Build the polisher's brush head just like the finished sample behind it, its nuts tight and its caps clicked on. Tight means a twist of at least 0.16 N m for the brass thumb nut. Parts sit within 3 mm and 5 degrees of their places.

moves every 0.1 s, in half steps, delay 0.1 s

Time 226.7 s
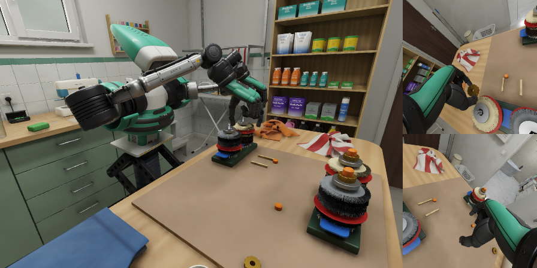C520 R530548398502600509597500476041t515508625i515585626m507543574r490541566l479539560e429526372 L554551457500600500400500498017t516475624i515432625m507455562r490457556l478458551e534535535

L459510525e499486531
L457512529e498488529
L461512524e497486526
L473514515e497486521
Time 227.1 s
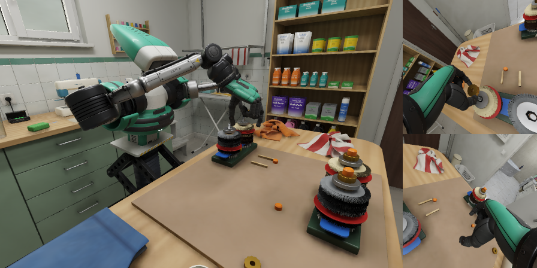C520 R530548398502600509597500476041t515508625i515585626m507543574r490541566l479539560e429526372 L545553462501600500400501498017t516475624i515431625m507455562r490457556l478458551e534532542

L484516507501500503500e499496511
L494518503e500500509
L499520502e498492508
L500520500e498490508
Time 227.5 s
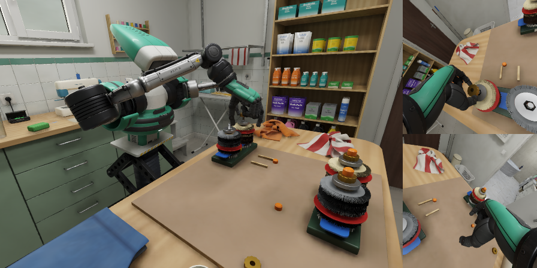C520 R530548398502600509597500476041t515508625i515585626m507543574r490541566l479539560e429526372 L543558463500600500400500498017t516475624i516432625m507455562r490457556l478458551e533531544

L500520500e499496506
L499516502e499498506
L499514502e498494504
L499508502e499494506
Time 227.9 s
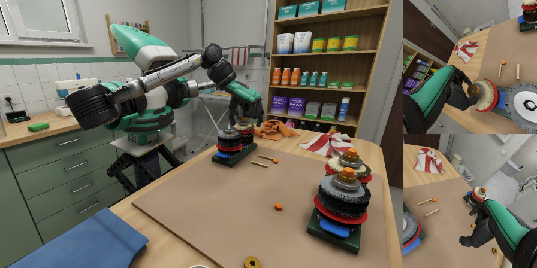C520 R530547398502600509597500476041t515508625i515585626m507543574r490541566l479539560e429526372 L543561462500600500400500498017t516475624i516431625m507455562r490457556l478458551e533530545

hold
Lt500487497i501515496
hold
Lt501485497i502516496
L501502503t501484496i503517496
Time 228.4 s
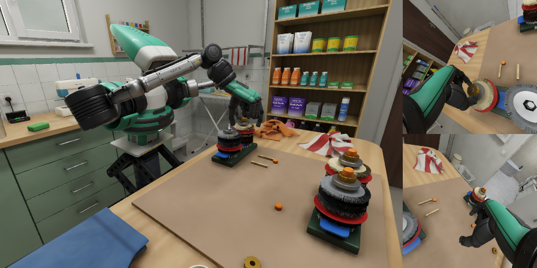C520 R530548398502600509597500476041t515508625i515585626m507543574r490541566l479539560e429526372 L543561462500600499400500498016t516475624i515431625m507455562r490457556l478458551e533529545

L501500503502508501500e496484511
L499500502502546501500e491488545
L499500502500588500500
L499500502499610502500
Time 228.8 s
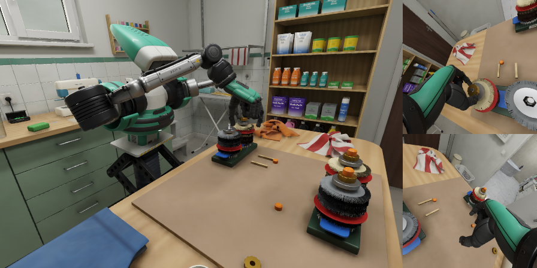C520 R530548398502600509597500476041t515508625i515585626m507543574r490541566l479539560e429526372 L543561462500600501402500520016t517475624i515431625m507455562r490457556l478458551e531529554

L497502501499616502500
L497502501500616500500
L497500501498616499500
L497500501497616501500t499485496i502518495
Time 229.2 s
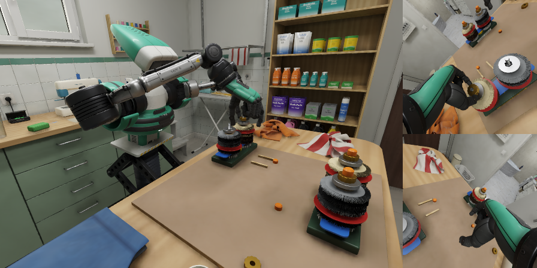C520 R531548398502600509597500476041t515508625i515585626m507543574r490541566l479539560e429526372 L544561463500600501448499585016t516474624i515431626m507455562r490457556l478458551e528536566

L497500501499616502500
L497500501499616502500e516516459
L497498501499618502500
L499498502499616502500
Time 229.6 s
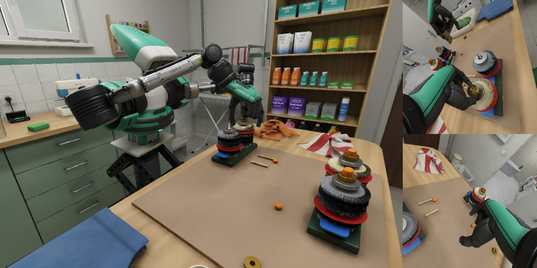C520 R530548398502600509597500476041t515508625i515585626m507543574r490541566l479539560e429526372 L543561462500600501518499598016t515474624i514431626m507455562r490457556l478458551e530539562

L499498502499616502500e520498410
L499498502500616500500
L499498502501612498500e507480401
L497498501500596500500e499470419
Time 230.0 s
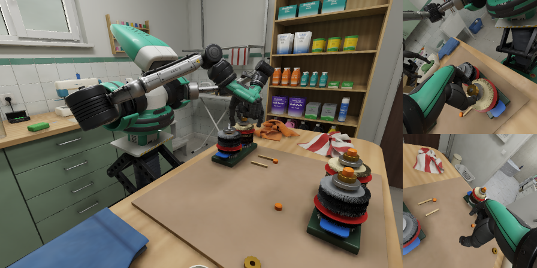C520 R531548398502600509597500476041t515508625i515585626m507543574r490541566l479539560e429526372 L543561462500600500590501543016t514474624i514431625m507455562r490457556l478458551e534538538

L497498501500580500500e494456437
L497500501501570498500t503485497i503516496e487432454
L498500504501548498500t501493499i501507499e487432470
Lt500499500i500499500
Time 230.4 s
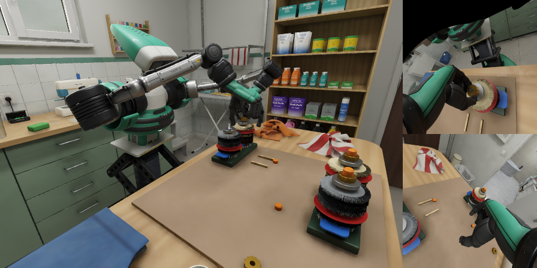C520 R531547398502600509597500476041t515508625i515585626m507543574r490541566l479539560e429526372 L543561462500600500599500487017t514475624i515432625m507455562r490457556l478458551e532526528

L499500502500470500500t499500500i500498500
L499500502500422500500t500500499i500497500e505504569
L500500504500394500500t500500499
L499498502500384500500e494498611
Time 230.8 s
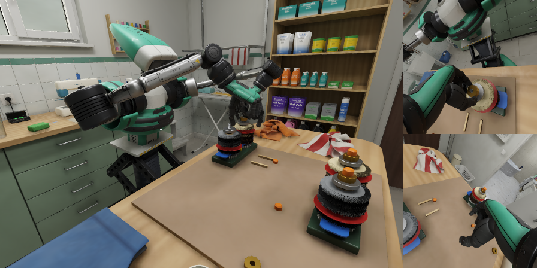C520 R531548398502600509597500476041t515508625i515585626m507543574r490541566l479539560e429526372 L543561462500600501598500518020t513477624i515429626m507455562r490457556l478458551e533526539

L497498501498382499500
Re498498499 L498498499498382499500e477492608
L498502499497384501500
L500500500497384501500e466482582
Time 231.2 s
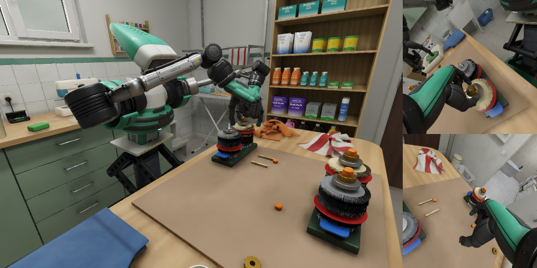C520 R530547398502600509597500476041t515508625i515585626m507543574r490541566l479539560e429525372 L543561463501600502561498579021t514477624i514428626m507455562r490457556l478458551e530525556

L498496499496388500500
L498496499496394500500
L498498499498398499500
L498498499498400499500e486460497
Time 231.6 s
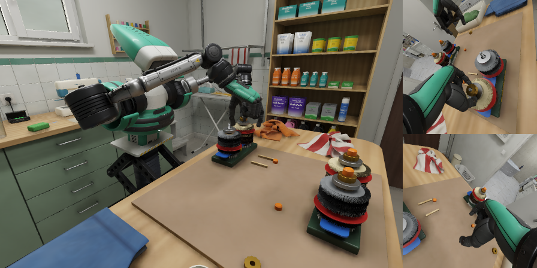C520 R530547398502600509597500476041t515508625i515585626m507543574r490541566l479539560e429526372 L543561463499600501477499597021t514477624i514428626m507455562r490457556l478458551e523519569

L498498499498398499500
L500498500499394497500i500502499
L500500500501388498500e499438431
L498498499501386498500
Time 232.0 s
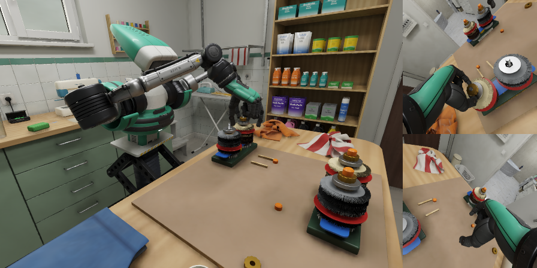C520 R530548398502600509597500476041t515508625i515585626m507543574r490541566l479539560e429526372 L543561463499600500422499563021t514477624i514428626m507455562r490457556l478458551e522512565

L498496499501396498500t502498501i501500500m500502512r500503510l501503509
L498498499501436498500t502497501
L498500499t501497501
Lt500499500
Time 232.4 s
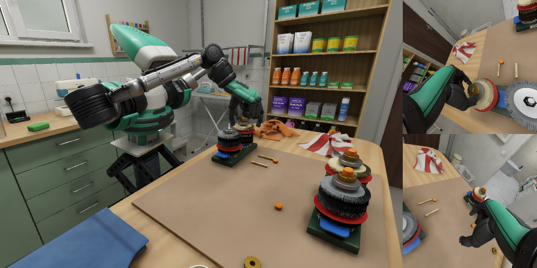C520 R530548398502600509597500476041t515508625i515585626m507543574r490541566l479539560e429526372 L543561463500600499400500499018t515476625i515428625m507457573r490460565l479461559e522502549

L500500500500512500500t501493498i501506499m500500499r500499500l500499500e498498508
L498500499500552500500t501487497i501513498m500500497r500500497l500500498
L498500499500592500500t501486496i501513497l501500497
L500500500500612500500m500500497r500500497l501500497e500556591
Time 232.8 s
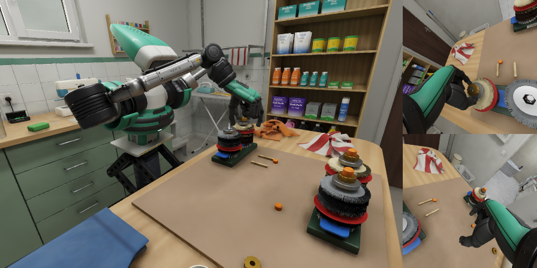C520 R530548398502600509597500476041t515508625i515585626m507543574r490541566l479539560e429525372 L543561463500600500403500523015t515474624i515429625m507457572r490460564l479461558e522506557

L498498499498614499500t501486497i502515497m500500497r500500497l501499497
L496498498497608501500t501485496i502516496m500500497r500500497
L496498498497602501500i502517496m500500497r500500497l500500498
L496498498498600499500t502485496m500500497r500499497l500500498
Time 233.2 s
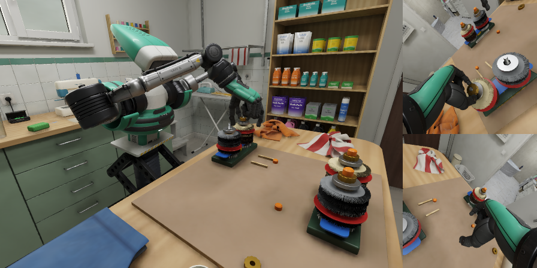C520 R531548398502600509597500476041t515508625i515585626m507543574r490541566l479539560e429526372 L544561463500600500448500586015t514473624i514429625m507457568r490460560l479460555e523518569

L498498499498600499500i503517496m500500497l500500498e522552489
L498496499500604500500
L497496501500610500500m500499498r500499498l500499498
L496496500500614500500
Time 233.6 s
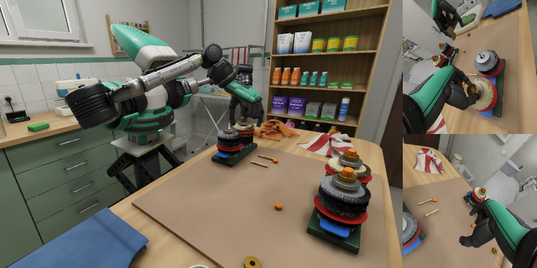C520 R531548398502600509597500476041t515508625i515585626m507543574r490541566l479539560e429526372 L544561463500600500519499598015t514473624i515430625m507457565r490459558l479460553e528526563

L496496500500614500500
L496496500500614500500m500499498r499499499l500499499e524504399
L496496503500616500500
L496496503500616500500e506486389
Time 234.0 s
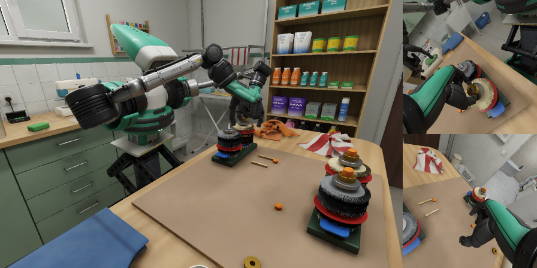C520 R531548398502600509597500476041t515508625i515585626m507543574r490541566l479539560e429526372 L544562462500600500579500561016t514474624i515430625m507455564r490458556l478459551e532529549

L496496503501614498500
L496496503501588498500t501491498i501508498e491482424
L497496505503544499500t500499500i500499500
L499496506504488497500t499500500i500498500
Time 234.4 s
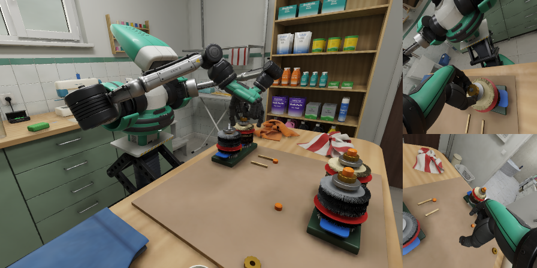C520 R531548398502600509597500476041t515508625i515585626m507543574r490541566l479539560e429526372 L543562462499600498599501485017t515475624i515431625m507455562r490458556l478458551e532526528

L498498504504432497500t499500500i500497500e503494557
L498498504503396499500
L500498504501384498500i500499500
L500500504501384498500t502499499i500501500e486496616
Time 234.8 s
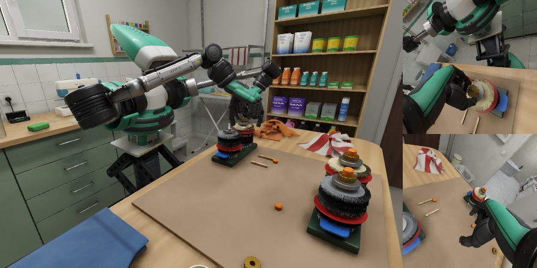C520 R530548398502600509597500476041t515508625i515585626m507543574r490541566l479539560e429526372 L543561462500600500594500534021t512478625i515428625m507455562r490458556l478458551e532526544

L499500502500384500500t502498499
L500500500500382500500
L500498500500382500500t501499500e465480588
L497500501498386499500
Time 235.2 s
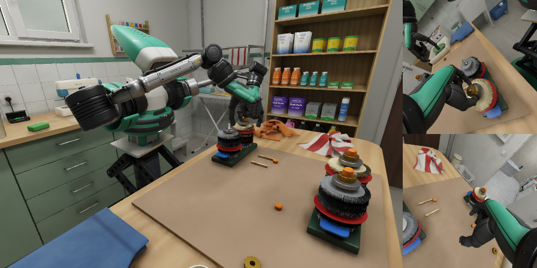C520 R531547398502600509597500476041t515508625i515585626m507543574r490541566l479539560e429526372 L544561462500600501538499593019t514476624i515429625m507455562r490458556l478458551e527524563

L497498501498392499500
L499502502498398499500i500501500e477468526
L502500501499400497500
L502500501499400497500t499500500i500502500
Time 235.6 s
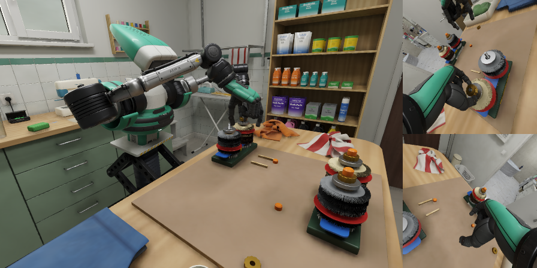C520 R530548398502600509597500476041t515508625i515585626m507543574r490541566l479539560e429526372 L543561463499600500463499593019t515476624i515428625m507455562r490458556l478458551e522517569

L500500500501394498500i500503500e497448460
L499500502501388498500
L500500500501386498500e498436412
L500500500501390498500t501499501m499502512r500502510l501502508
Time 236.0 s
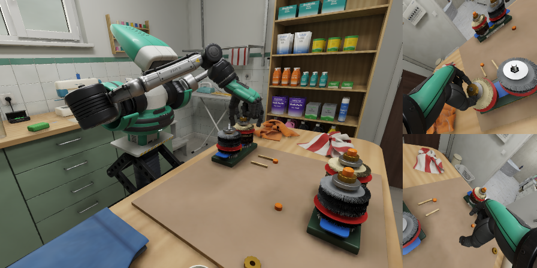C520 R530548398502600509597500476041t515508625i515585626m507543574r490541566l479539560e429526372 L543561463499600500413499549019t514476624i514428626m507455562r490458556l478458551e522509562

L499498502503428499500t501496501i500501500l501502509
L499498502503472499500t502495499i501506499
Lt502489497i502513497m500499499r500499499l501500500
Li502514497m501500497r500500497
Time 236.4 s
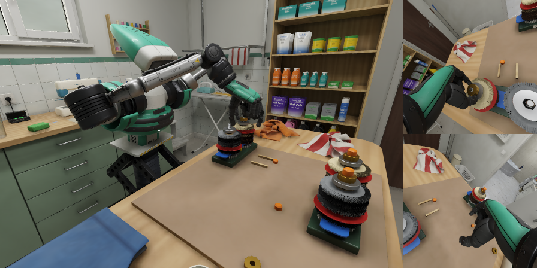C520 R530548398502600509597500476041t515508625i515585626m507543574r490541566l479539560e429526372 L543561463500600499400500499017t514475625i515429626m506457573r490460565l479461559e522502549

Lt501487497i501514497m500500497l501500497
Li501513497m500500497r500500497l500500498
L498498499500504500500t501486497m500500497l500500498
L499500502500542500500i502514497m500500497r500500497l500500498
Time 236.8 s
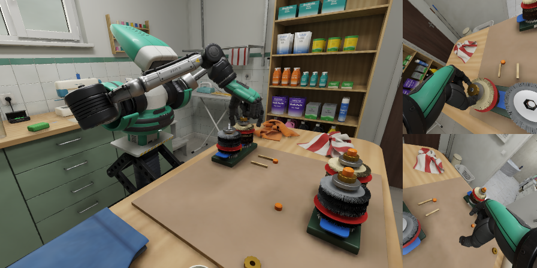C520 R530548398502600509597500476041t515508625i515585626m507543574r490541566l479539560e429526372 L543561463500600500400500499016t514475624i515431625m506457569r490460562l479461556e522502549

L499500502500586500500t502486496m500500497r500499497l500499498e499534580
L497500501500608500500t502486496m500500497l500499498
L498498499498612499500t501485496i502517496m500500497r500499497l500499498
L496498498497610501500t501484496i503519495m500499498l500499498e498556565
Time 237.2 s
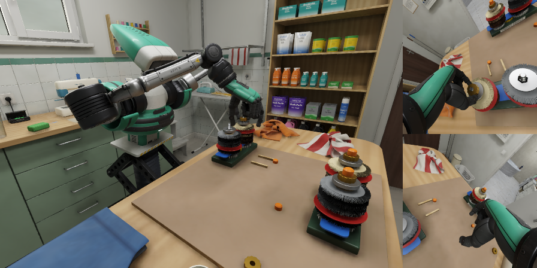C520 R530547398502600509597500476041t515508625i515585626m507543574r490541566l479539560e429526372 L544561463500600501412500547015t515473624i515430626m506457566r490459559l478460554e522508561

L496498498497604501500r500499498l500499498
L496498498497602501500m500499499
L496496500499600502500m500499499r500499499e523556492
L496496500499602502500
